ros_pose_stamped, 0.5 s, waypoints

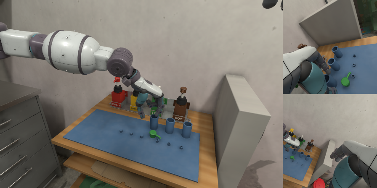R 520 -331 509, 0 0 -100, 100 0 0, 119, tips 21 -14 152, 30 130 154, 6 130 155. L 761 -61 110, -1 0 -100, -68 73 1, 25, tips 22 -27 153, 22 -90 155, 8 -54 93. Camera 255 -270 472, 80 40 -44, 46 -89 2
right_pose: {position: {x: 0.5205, y: -0.3306, z: 0.5088}, orientation: {x: -0.707, y: -0.707, z: 0.000, w: 0.000}}
right_gripper: {position: 0.1190}
right_thumb: {thumb_x: 0.0213, thumb_y: -0.0136, thumb_z: 0.1519}
right_index: {index_x: 0.0299, index_y: 0.1296, index_z: 0.1536}
right_middle: {middle_x: 0.0058, middle_y: 0.1303, middle_z: 0.1545}
left_pose: {position: {x: 0.7614, y: -0.0614, z: 0.1096}, orientation: {x: 0.367, y: -0.930, z: -0.003, w: 0.002}}
left_gripper: {position: 0.0251}
left_thumb: {thumb_x: 0.0215, thumb_y: -0.0266, thumb_z: 0.1530}
left_index: {index_x: 0.0224, index_y: -0.0901, index_z: 0.1553}
left_middle: {middle_x: 0.0081, middle_y: -0.0540, middle_z: 0.0931}

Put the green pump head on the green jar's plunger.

right_pose: {position: {x: 0.5205, y: -0.3303, z: 0.5088}, orientation: {x: -0.707, y: -0.707, z: -0.001, w: 0.001}}
right_thumb: {thumb_x: 0.0212, thumb_y: -0.0135, thumb_z: 0.1519}
right_index: {index_x: 0.0300, index_y: 0.1295, index_z: 0.1536}
left_pose: {position: {x: 0.7482, y: -0.0855, z: 0.0590}, orientation: {x: 0.394, y: -0.919, z: -0.003, w: 0.000}}
left_gripper: {position: 0.0244}
left_thumb: {thumb_x: 0.0217, thumb_y: -0.0267, thumb_z: 0.1530}
left_index: {index_x: 0.0229, index_y: -0.0905, index_z: 0.1552}
left_middle: {middle_x: 0.0080, middle_y: -0.0540, middle_z: 0.0932}
